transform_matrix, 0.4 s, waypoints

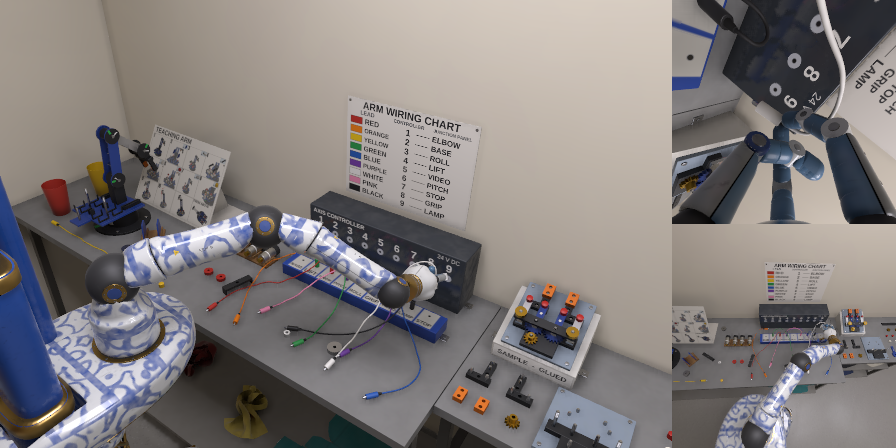R 696 -441 967, 91 4 -41, 40 8 91, 14, tips 0 28 102, 8 1 144, -8 1 144. Base. Camera -364 -924 1841, 67 52 -53, 62 -79 1
matrix: -0.066 0.402 0.913 0.696 0.996 0.078 0.038 -0.441 -0.056 0.912 -0.406 0.967; gripper: 0.014; thumb: 0.000 0.028 0.102; index: 0.008 0.001 0.144; middle: -0.008 0.001 0.144
base: 0.000 0.000 0.000

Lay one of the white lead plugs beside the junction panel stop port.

matrix: -0.040 0.383 0.923 0.700 0.999 0.018 0.035 -0.444 -0.003 0.924 -0.383 0.896; gripper: 0.000; index: -0.005 0.000 0.137; middle: 0.005 0.000 0.137
base: 0.000 0.000 -0.001
